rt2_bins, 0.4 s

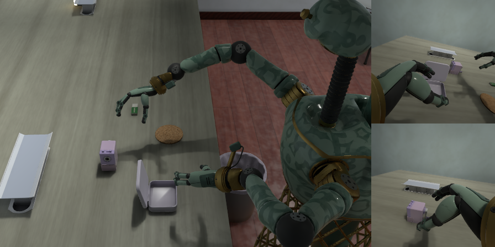R 588 -199 902, 27 61 -74, 96 -21 18, 69, tips 13 -1 105, 18 81 105, 3 81 105. L 413 34 895, 27 -79 -55, -94 -35 5, 62, tips 13 -2 105, 18 -77 105, 3 -77 105. Camera 471 803 1719, -4 -76 -65, -100 4 2

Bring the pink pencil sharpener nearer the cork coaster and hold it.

0 168 150 113 74 115 129 35 128 128 128 128 128 128 128 128 128 114 66 104 137 125 134 58 128 128 128 128 128 128 128 128 128
